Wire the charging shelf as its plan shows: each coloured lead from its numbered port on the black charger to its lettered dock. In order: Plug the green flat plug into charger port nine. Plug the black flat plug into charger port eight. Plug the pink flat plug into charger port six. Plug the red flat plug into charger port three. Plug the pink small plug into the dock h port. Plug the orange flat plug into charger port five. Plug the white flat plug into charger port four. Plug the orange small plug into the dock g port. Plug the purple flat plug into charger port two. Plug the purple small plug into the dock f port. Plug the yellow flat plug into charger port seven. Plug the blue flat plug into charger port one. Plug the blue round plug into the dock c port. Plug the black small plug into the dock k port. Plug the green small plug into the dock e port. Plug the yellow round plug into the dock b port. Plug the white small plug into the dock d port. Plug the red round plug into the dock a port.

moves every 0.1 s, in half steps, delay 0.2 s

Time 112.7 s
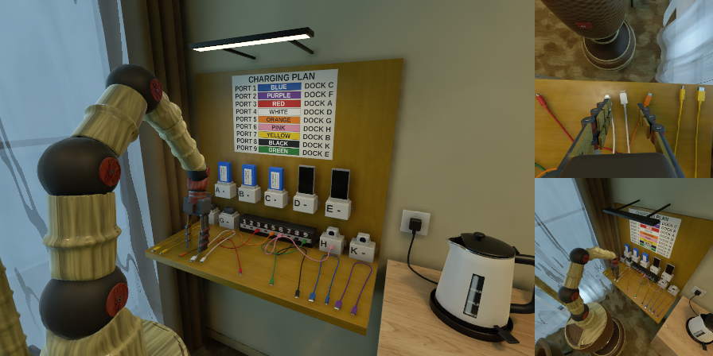C516 R434627470494598483407501538050e428493400

R499518491
hold
hold
R501496497
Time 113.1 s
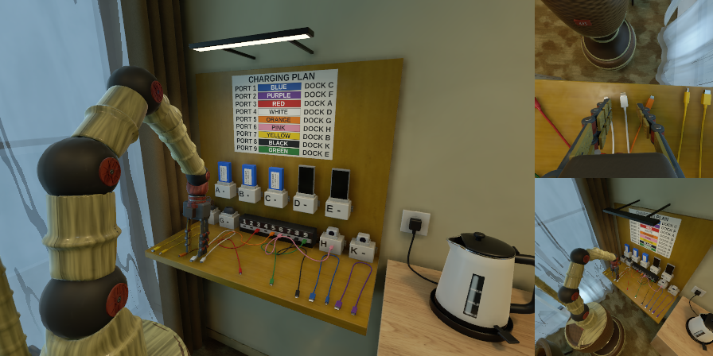C516 R434631469493598484407500537044e428494401

hold
hold
hold
R501498497
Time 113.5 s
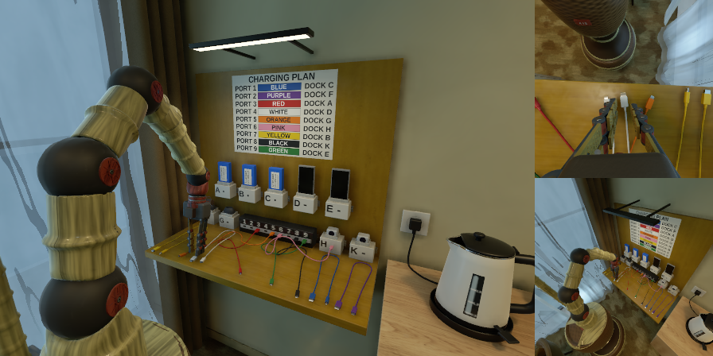C516 R434631469494598484407500537026e428494401

R501508497
R501520497
R501524497
R501518497
R501508497
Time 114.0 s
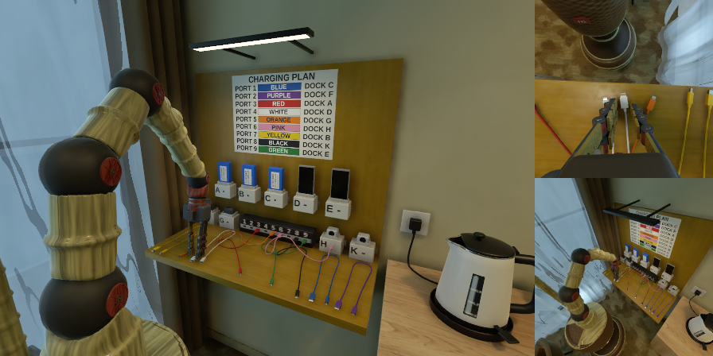C516 R434634469493598484407500537026e428495402

hold
R501506497500500500474
Re502502518
hold
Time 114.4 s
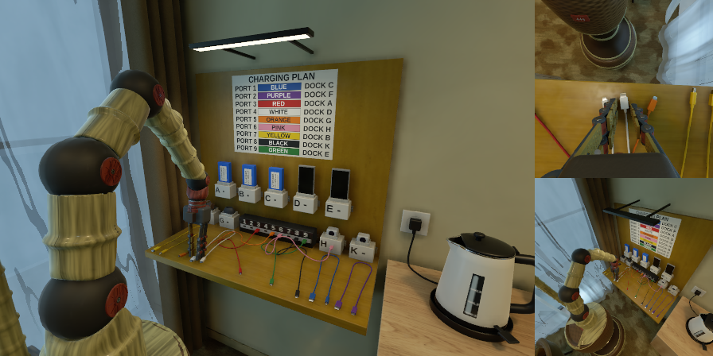C516 R434635469494599484407500537026e428496403

hold
R499506498
hold
hold
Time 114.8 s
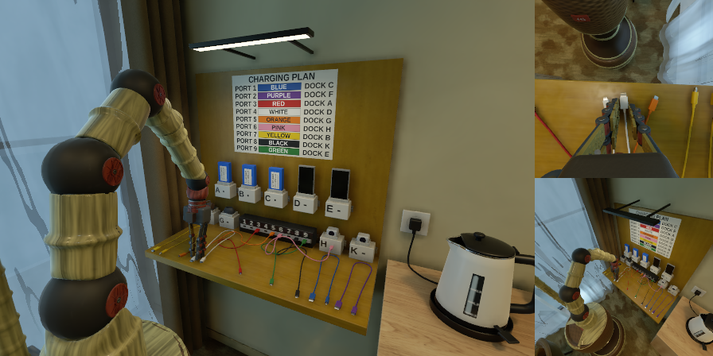C516 R434635469495599484407501538016e428495404

hold
hold
hold
hold
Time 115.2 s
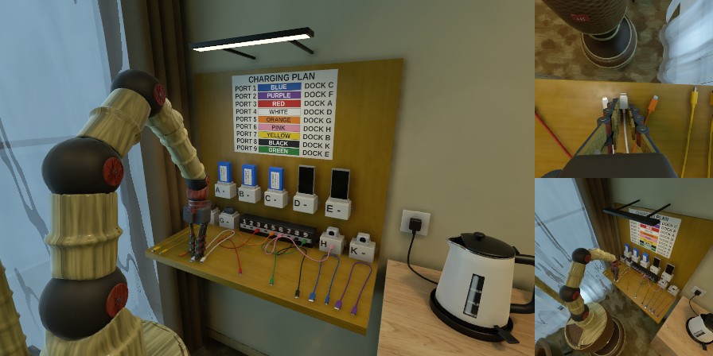C516 R434635469495599484407501537015e428495404

hold
R498476497
R500446496499502503500
R511428498501518502500
R522434501500536500500
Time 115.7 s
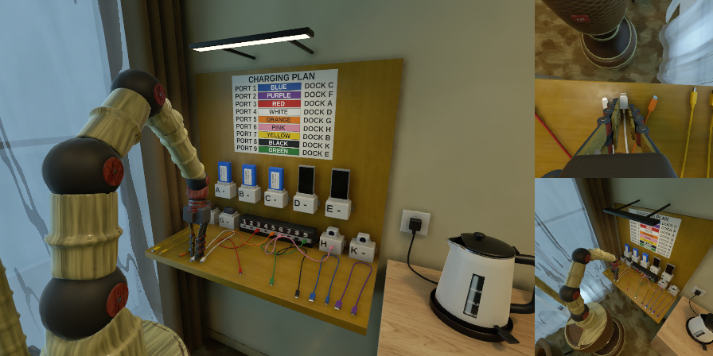C516 R433634469494599484407501537015e428495403

R529458505498548501500
R533482507498558501500
R536492508500562500500
R536490508500562500500
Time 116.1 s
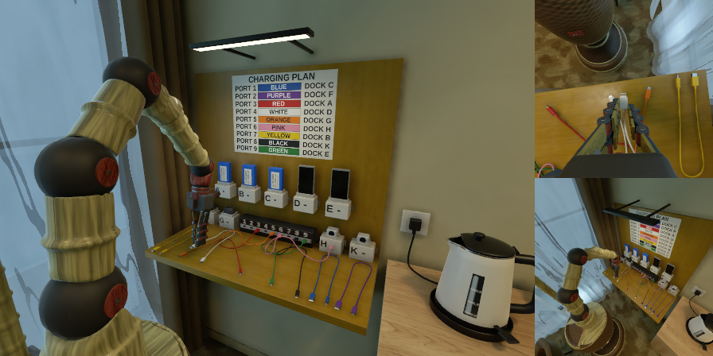C516 R438621470489598486422500562015e431490397

R535488506500562500500
R535490506502560499500
R535490506502560499500
R536490505500562500500
